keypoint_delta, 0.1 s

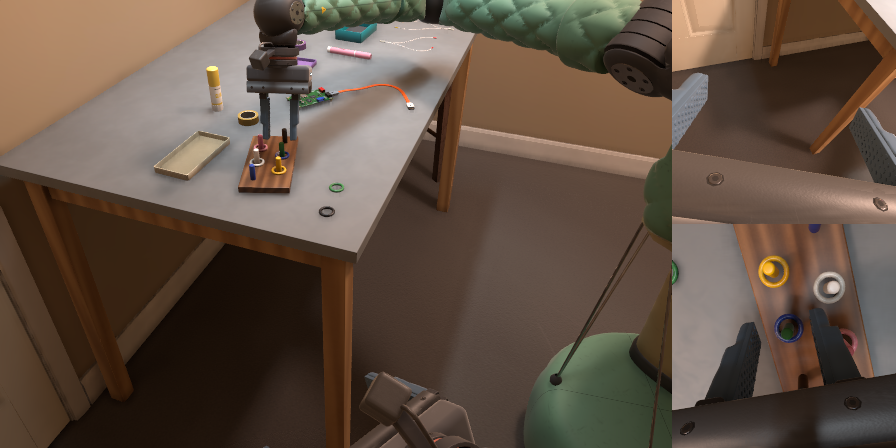R -105 524 942, -3 94 -34, -100 0 9, 39. L -8 451 293, -58 47 67, 76 2 64, 110. Camera 591, 0 62 79, 100 0 0

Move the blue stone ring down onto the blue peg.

R501505500499500501499500501 L500500500500500500500500500
